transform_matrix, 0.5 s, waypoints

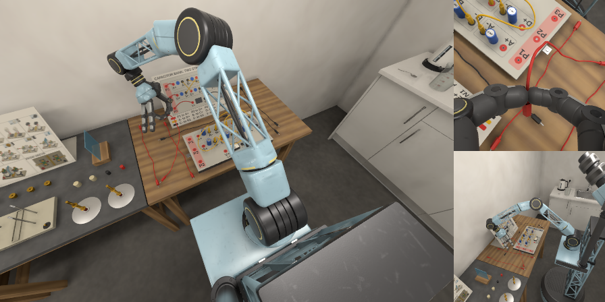R 691 180 187, -47 -30 -83, -61 79 6, 0, tips 0 -13 158, 30 119 162, 0 7 161, -30 125 156. Base. Camera 4 173 790, 51 -24 -83, -43 -90 0
matrix: -0.638 -0.613 -0.466 0.691 -0.539 0.787 -0.300 0.180 0.551 0.060 -0.833 0.187; gripper: 0.000; thumb: 0.000 -0.013 0.158; index: 0.030 0.119 0.162; middle: 0.000 0.007 0.161; ring: -0.030 0.125 0.156
base: 0.000 0.000 0.000

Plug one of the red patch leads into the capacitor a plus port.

matrix: -0.257 -0.850 -0.459 0.665 -0.422 0.526 -0.739 0.057 0.869 0.004 -0.494 0.159; thumb: 0.000 -0.006 0.154; index: 0.030 0.125 0.156; middle: 0.000 -0.006 0.153; ring: -0.030 0.128 0.153
